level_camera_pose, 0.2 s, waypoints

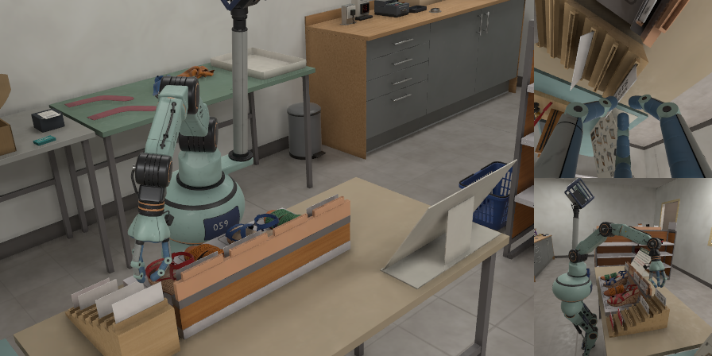R -336 813 1248, -17 96 -24, 64 -8 -76, 20, tips 0 -18 147, 16 9 147, -15 9 146. Base. Camera 1049, -3 42 91, 100 6 0
R416703562483596476564492424020t500500500i500500500m500500500 B500500500

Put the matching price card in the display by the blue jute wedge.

R412704557478595479564498423020i501500500m500500501
